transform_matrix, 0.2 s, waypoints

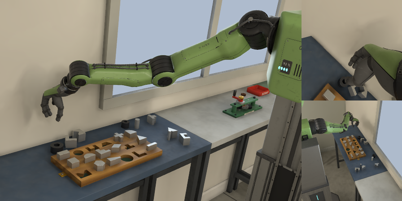R 514 -653 185, -4 -5 -100, 21 -98 4, 33, tips 15 22 124, 23 70 125, 7 71 125, -10 40 66. Camera 1190 454 786, -68 -64 -37, -71 69 12
matrix: 0.976 0.213 -0.037 0.514 0.211 -0.976 -0.053 -0.653 -0.048 0.044 -0.998 0.185; gripper: 0.033; thumb: 0.015 0.022 0.124; index: 0.023 0.070 0.125; middle: 0.007 0.071 0.125; ring: -0.010 0.040 0.066

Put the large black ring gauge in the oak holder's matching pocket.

matrix: 0.982 0.183 -0.037 0.494 0.181 -0.982 -0.052 -0.669 -0.046 0.045 -0.998 0.185; index: 0.023 0.071 0.125
